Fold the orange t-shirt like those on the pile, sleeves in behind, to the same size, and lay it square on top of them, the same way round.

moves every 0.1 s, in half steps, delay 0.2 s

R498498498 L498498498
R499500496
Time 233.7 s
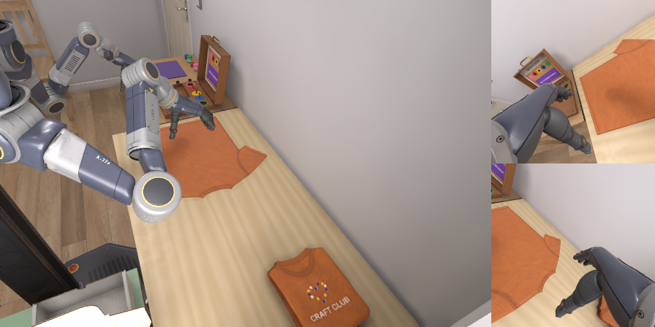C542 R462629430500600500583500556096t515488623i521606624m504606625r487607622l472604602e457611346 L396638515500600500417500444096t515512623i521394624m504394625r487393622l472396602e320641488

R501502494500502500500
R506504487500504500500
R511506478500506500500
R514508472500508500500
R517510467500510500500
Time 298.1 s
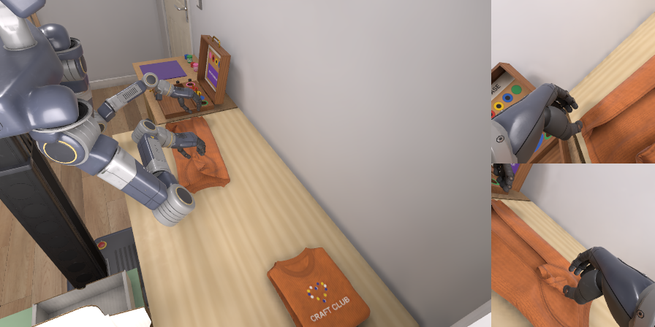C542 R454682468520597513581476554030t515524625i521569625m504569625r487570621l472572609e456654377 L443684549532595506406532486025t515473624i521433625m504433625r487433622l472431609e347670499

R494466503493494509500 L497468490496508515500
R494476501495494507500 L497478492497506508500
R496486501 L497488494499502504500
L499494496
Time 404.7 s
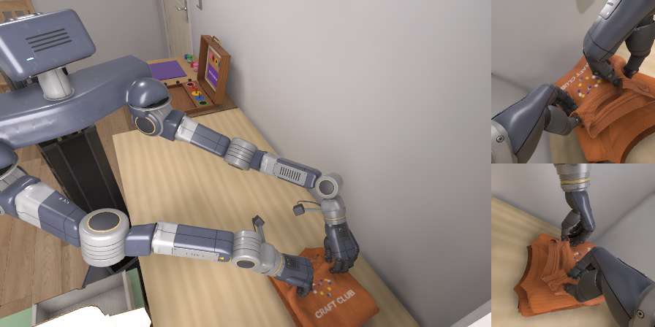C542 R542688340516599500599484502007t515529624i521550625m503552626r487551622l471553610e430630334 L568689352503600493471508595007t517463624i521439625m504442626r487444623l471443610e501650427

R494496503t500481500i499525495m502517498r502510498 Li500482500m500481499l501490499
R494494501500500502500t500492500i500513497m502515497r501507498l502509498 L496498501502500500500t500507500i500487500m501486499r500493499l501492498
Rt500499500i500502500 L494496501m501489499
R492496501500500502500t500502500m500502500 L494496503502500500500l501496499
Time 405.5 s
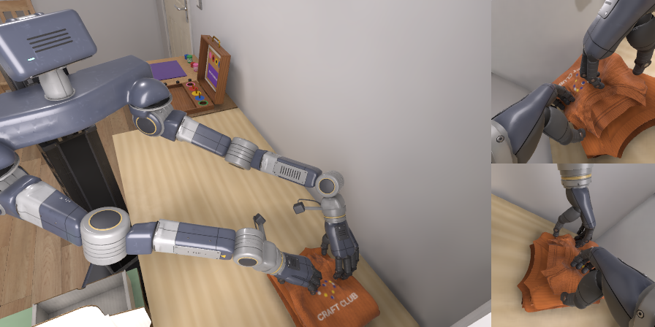C542 R540688340512599501599488502057t515511624i521582625m504583625r487583622l472585609e431629335 L567688354502600495471505596061t515488624i521412625m505412624r487417621l472416609e501650428

R492498501498500502500 L495496505t500506500i500505500m500505501r500499500
R492498501500500502500
R492498501500500502500 L497500505502500500500
R494498501
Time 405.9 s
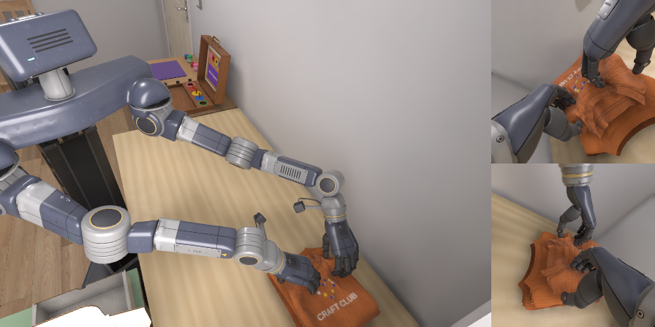C542 R540688340510599500599490502055t515512624i521582625m504582625r487583622l472585609e431628336 L567688354501600496471504596047t515480624i521419625m504417625r488418621l472416609e501650428

hold
hold
hold
hold
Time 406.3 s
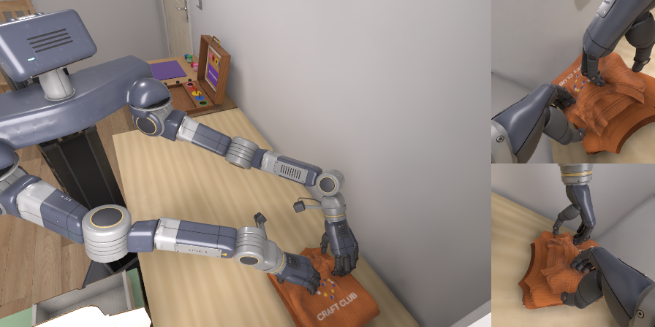C542 R540688340509600500600491502055t515512624i521582625m504582625r487583622l472585609e431628336 L567688355501600497471504596056t515488624i521418625m504418625r487417621l472416609e501650428

L496500501i501500500
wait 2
Li500501500
hold
Lm499501500
hold
Li499502501
hold
R494496501 L496496501
R494492501 L496492501i500502500e504490501
R494484501 L498486500
R494474501 L498478500i500501499m501500500
R494466499500500498500 L496468501
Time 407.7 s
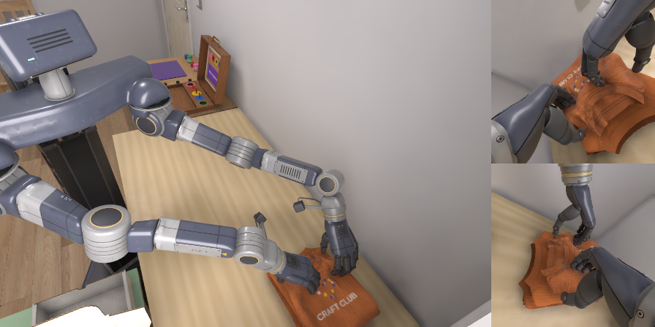C542 R539687340509600500600491502055t515512624i521582625m504582625r487583622l472585609e431628336 L567687355501600497471503596055t515488624i521419626m503418625r487417621l472416609e502649429

R492462497 L494462501i500499500
R490460499500500498500 L496460501
R490458499e497472492 L496458503i500499500
R488458500 L497456505498498500500
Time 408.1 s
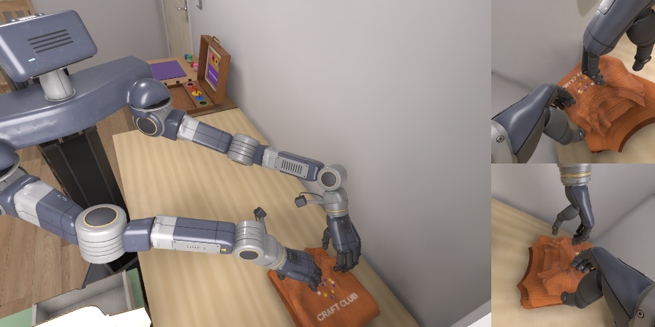C542 R539680340510599500599490502055t515512624i521582625m504582625r487583622l472585609e430623332 L567681355501600497471504596055t515488624i521419626m504418625r487417621l472416609e502646429

R482458501 L495458509498496498500
R476460502500500502500 L496458513500496498500
R474462502 L496460517500496500500
R476466502 L496466517498496500500
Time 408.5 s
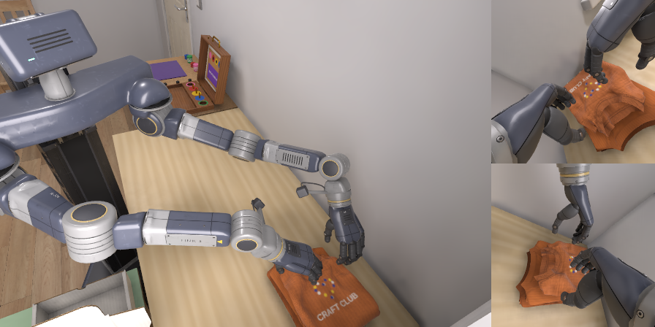C542 R537671340510599500599490502055t515512624i521582625m504582625r487583622l472585609e427616328 L567672356502600496470505595055t515488624i521418625m504418625r487417621l472416609e503643431

R478472501 L498472514
R480478503 L498478512500498500500
R484486500 L495484509
R490490499 L497490505
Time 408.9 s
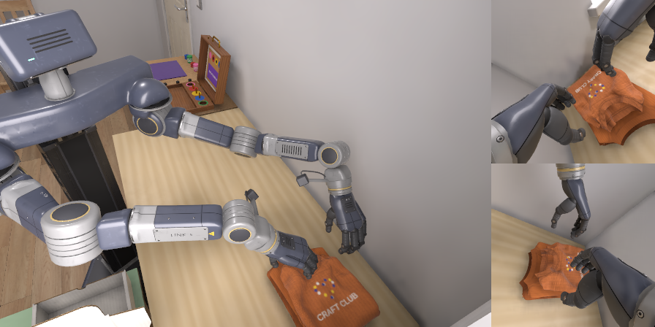C542 R532664341510600500600490502055t515512624i521582625m504582625r487583622l472585609e424610324 L567665360502600495467505594055t515488624i521418625m504418625r487417621l472416609e504641434

hold
hold
L496498501
hold
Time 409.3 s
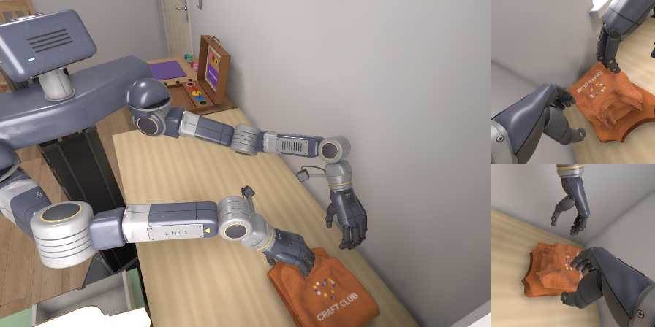C542 R531663340510600500600490502055t515512624i521582625m504582625r487583622l472585609e423609323 L567663361502600495467505594055t515488624i521418625m504418625r487417621l472416609e504641434

hold
hold
R498498500
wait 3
R494502503500500502500 L494502501
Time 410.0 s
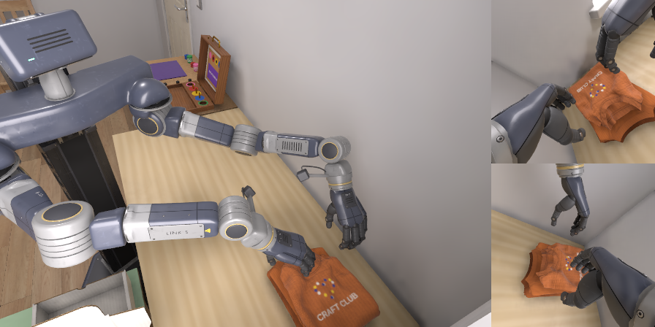C542 R531663341510600500600490502055t515512624i521582625m504582625r487583622l472585609e423610324 L567663361502600495467505594055t515488624i521418625m504418625r487417621l472416609e504641434

R492506503 L494506503500502500500
R491512507500500502500 L493512507500504500500
R489518508500500502500e505502503 L491516509502506500500
R487524510501500504500 L489522510502506500500
R486528512501500504500 L487528510502508500500
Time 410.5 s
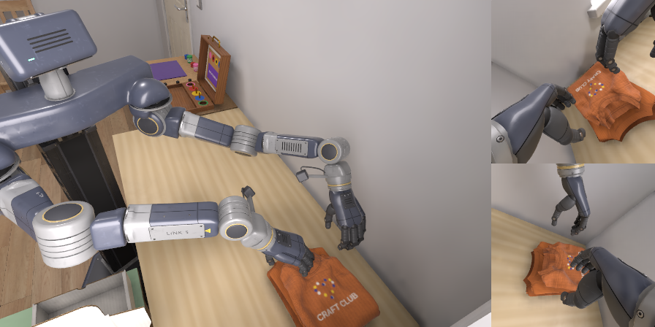C542 R530665342508600500600492502055t515512624i521582625m504582625r487583622l472585609e423610324 L566666362501600495469505595055t515488624i521418625m504418625r487417621l472416609e504643435

R486534512499500504500 L487532510504510499500
R485536510499500504500 L489534510504510501500
R487536510501500506500 L491534507504510501500
R491538505501500506500 L493536505502510502500e498504498
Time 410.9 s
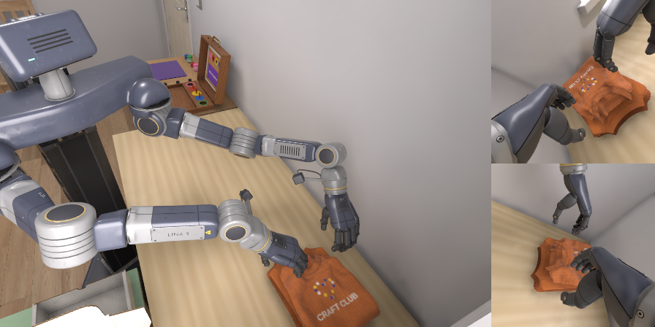C542 R528672344504600500600496502055t515512624i521582625m504582625r487583622l472585609e424612324 L564673364501600498475503597055t515488624i521418625m504418625r487417621l472416609e503647436

R495538505 L494538503502508500500
R496536503500500502500 L496536503
R496536501 L496532501
R496532501e507516507 L498530500500500500500
